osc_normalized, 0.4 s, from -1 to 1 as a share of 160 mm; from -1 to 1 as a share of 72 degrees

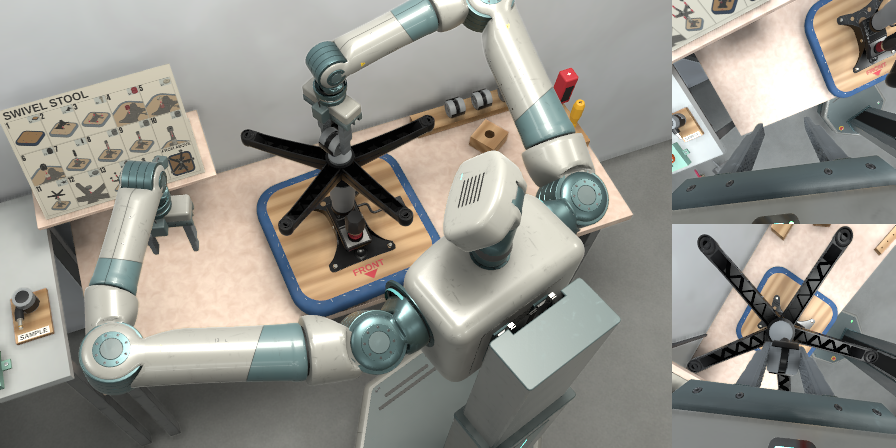R 541 -10 441, 0 -3 -100, -98 -19 1, 48. L 545 413 407, 0 0 -100, -52 -86 0, 74. Base. Camera -286 512 1784, 42 -26 -87, -58 -82 -4

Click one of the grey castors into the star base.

[-0.203, 0.573, 0.017, 0.008, -0.003, -0.149, 0.40, 0.001, 0.002, -0.001, 0.000, 0.000, 0.000, -0.16, 0.000, 0.000, 0.000]
